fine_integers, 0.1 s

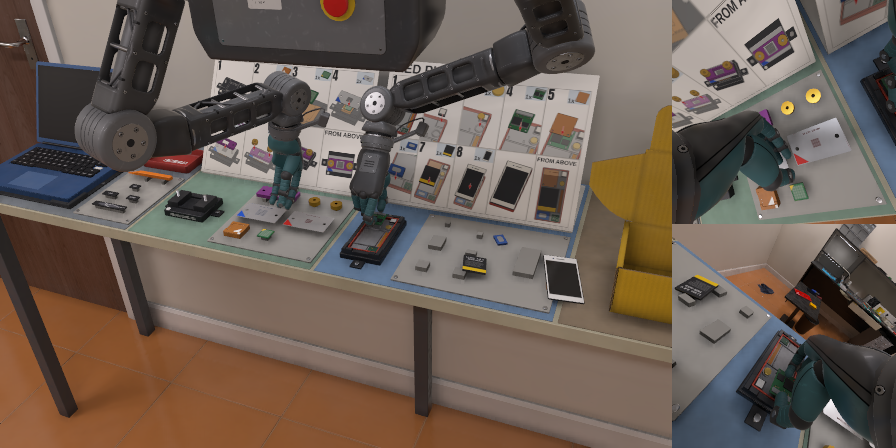R 191 8 21, 7 2 -100, -100 2 -7, 15, tips 18 26 107, 17 66 108, 6 45 63, -10 42 56. L 153 193 54, -64 0 -77, -75 -24 62, 15, tips 15 -32 124, 21 -62 126, 4 -62 125, -12 -63 122. Camera -881 -403 743, 77 36 -54, 38 -92 -7
19131,828,2120,-21586,21945,-484,1466,1751,2581,10701,1728,6616,10812,611,4478,6315,-985,4212,5609,15340,19290,5415,20653,-16153,-7460,1503,1491,-3176,12404,2103,-6194,12553,408,-6166,12499,-1249,-6275,12174

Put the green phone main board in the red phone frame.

19025,881,1924,-21589,21573,-541,0,1707,3097,10495,1842,6001,10520,613,4484,6313,-983,4198,5625,15339,19297,5404,20653,-16154,-7459,1502,1467,-3109,12377,2099,-6191,12477,410,-6183,12506,-1250,-6237,12176
